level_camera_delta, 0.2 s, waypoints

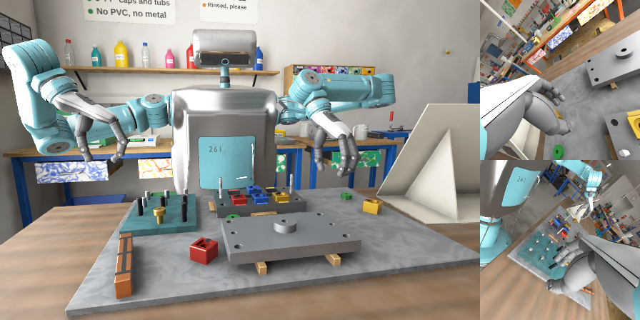R -303 100 558, 0 100 0, 100 0 9, 41, tips 15 19 124, 24 75 125, 6 75 125. L 217 139 595, 1 100 -1, -56 1 83, 44, tips 15 -17 124, 24 -76 125, 6 -77 125. Base. Camera 1136, 0 19 98, 100 0 0

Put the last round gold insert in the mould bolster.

R500500500500500500500t500499500i500500500m500500500 L559508496499487499499t500499500i500500500m500500500 B500500500
